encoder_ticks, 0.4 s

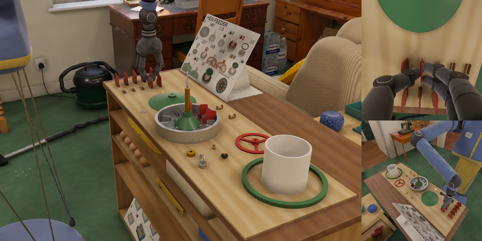R joints 88 5 -111 95 -69 -4 -3, 665 144 62, 0 1 -100, -100 -3 0, 1, tips 0 -12 177, 15 11 178, -15 11 178. Torso joints 785. Base. Camera 66 -1439 706, 38 81 -46, 90 -43 -1
3050,2110,783,3127,1267,2004,2018,1,0,-12,177,15,11,178,-15,11,178,785,0,0,2048

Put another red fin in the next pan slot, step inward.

3057,2111,789,3132,1262,2009,2022,0,0,1,171,15,1,175,-15,3,175,785,0,0,2048
